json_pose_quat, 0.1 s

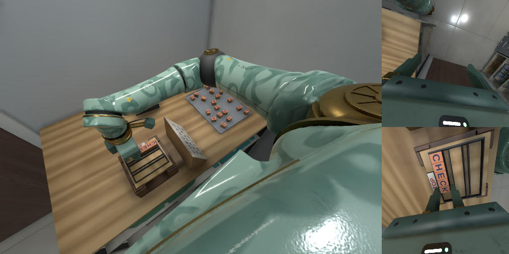R 409 -33 95, 0 -1 -100, -100 8 0, 26. L 334 462 348, 0 0 -100, 0 100 0, 110. Base. Head -40 56. Camera 130 -46 558, 43 -36 -83, -65 -76 0
{"right": {"position": [0.409, -0.033, 0.095], "rotation": [0.003, 0.678, -0.735, 0.002], "gripper": 0.026}, "left": {"position": [0.334, 0.462, 0.348], "rotation": [0.000, 0.000, -1.000, 0.000], "gripper": 0.110}, "base": [0.000, 0.000, 0.000], "head": [-0.701, 0.976]}

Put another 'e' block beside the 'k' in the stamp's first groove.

{"right": {"position": [0.409, -0.034, 0.101]}}
